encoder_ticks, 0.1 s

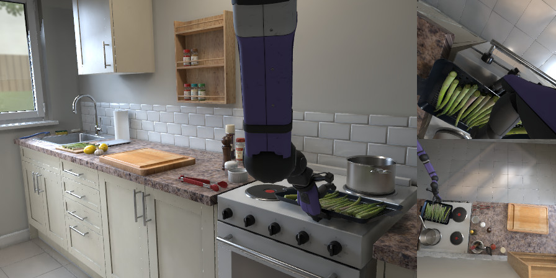R joints -31 11 71 30 -41 -168, 555 151 969, 97 -12 -20, -19 10 -98, 76, tips 15 4 122, 21 96 121, 4 94 123, -13 93 119, -27 96 101. Torso joints 598. Base. Camera -434 -310 1345, 70 70 -16, 70 -71 -2
1699,2177,2851,2388,1578,139,76,15,4,122,21,96,121,4,94,123,-13,93,119,-27,96,101,598,0,0,2048

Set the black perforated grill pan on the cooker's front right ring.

1699,2172,2859,2388,1574,138,86,15,-1,122,21,102,120,4,97,123,-13,99,118,-28,100,100,598,0,0,2048
